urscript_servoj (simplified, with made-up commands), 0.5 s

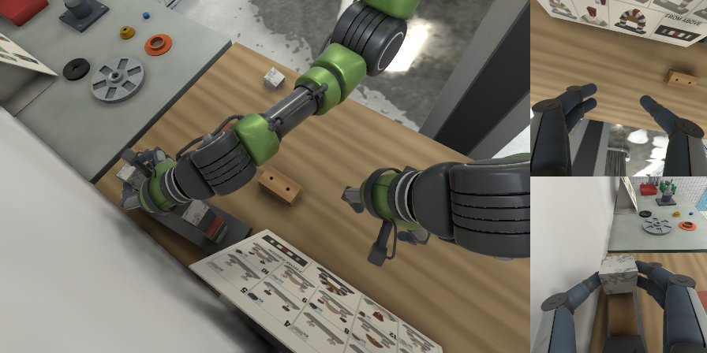R joints 3 29 73 -43 -48 157, 741 -426 224, 14 -85 -51, -99 -17 1, 38, tips 0 -27 144, 12 28 146, -12 28 146. L joints -22 24 100 36 -103 141, 530 -32 231, -12 -1 -99, 20 -98 -1, 60, tips 0 39 145, 12 -38 146, -12 -38 147. Torso joints 725. Base. Camera 722 -28 739, -23 -36 -91, -66 74 -13
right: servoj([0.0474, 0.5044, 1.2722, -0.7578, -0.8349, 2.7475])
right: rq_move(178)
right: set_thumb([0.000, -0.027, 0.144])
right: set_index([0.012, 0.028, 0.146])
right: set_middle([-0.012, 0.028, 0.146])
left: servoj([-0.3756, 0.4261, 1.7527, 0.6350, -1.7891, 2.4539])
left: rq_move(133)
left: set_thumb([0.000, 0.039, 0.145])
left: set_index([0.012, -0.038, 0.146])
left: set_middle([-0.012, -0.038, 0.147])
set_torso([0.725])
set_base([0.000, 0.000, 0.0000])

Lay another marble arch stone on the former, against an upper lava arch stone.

right: servoj([0.0430, 0.5058, 1.2448, -0.7861, -0.8250, 2.7836])
right: rq_move(208)
right: set_thumb([0.000, -0.017, 0.142])
right: set_index([0.012, 0.018, 0.144])
right: set_middle([-0.012, 0.019, 0.144])
left: rq_move(134)
set_base([0.000, 0.000, 0.0003])
